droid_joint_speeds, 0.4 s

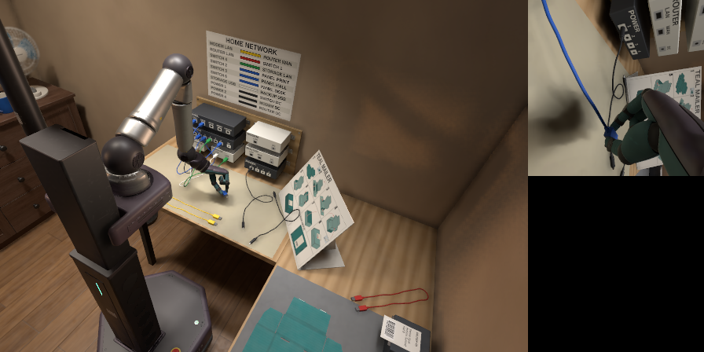R joints -6 63 -1 117 -108 49 130, 417 -123 71, -28 -51 -81, 87 -49 0, 2, tips 15 34 124, 16 59 125, 6 45 63, -10 43 56, -22 42 51. Torso joints 782. Base. Camera -411 -650 997, 71 29 -64, 45 -89 9

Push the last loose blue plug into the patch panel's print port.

[0.07, -0.14, -0.05, 0.15, -0.82, -0.01, 0.03, 0.99, 0.000, 0.000, 0.000, 0.000, 0.000, 0.000, 0.000, 0.000, 0.000, 0.000, 0.000, 0.000, 0.000, 0.000, 0.000, -0.001, 0.000, 0.000, 0.000]
